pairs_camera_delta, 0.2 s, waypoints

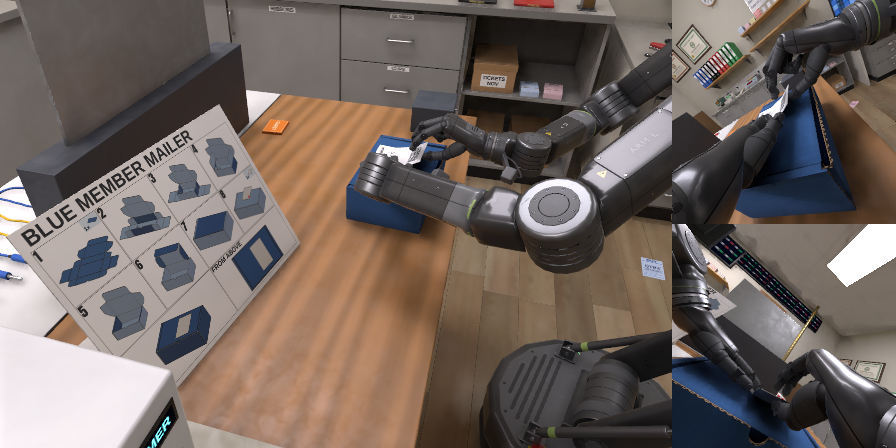R 174 -159 1098, -79 27 55, -51 -78 -35, 12, tips 15 31 124, 24 57 125, 7 58 125, -10 42 58, -22 41 52. L 111 -45 1078, 10 59 80, -4 80 -59, 32, tips 55 -104 74, 27 -146 94, 5 -156 98, -17 -148 93, -39 -124 84. Base. Camera 637, 0 -81 -59

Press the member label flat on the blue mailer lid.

R: position x=+1 y=+0 z=-1 grip=+9 thumb thumb_x=+0 thumb_y=-4 thumb_z=-1 index index_x=+0 index_y=+4 index_z=+0 middle middle_x=+0 middle_y=+4 middle_z=+0 ring ring_x=+0 ring_y=-1 ring_z=+5 little little_x=+1 little_y=-1 little_z=+4 | L: position x=+2 y=+12 z=+6 rotation rx=-1.5 ry=+0.2 rz=-0.3 grip=-3 thumb thumb_x=+0 thumb_y=+0 thumb_z=+0 index index_x=+0 index_y=+3 index_z=+3 middle middle_x=-1 middle_y=+2 middle_z=+3 ring ring_x=-1 ring_y=+2 ring_z=+3 little little_x=-1 little_y=+1 little_z=+1 | base forward=+0 left=+0 turn_left=+0.0
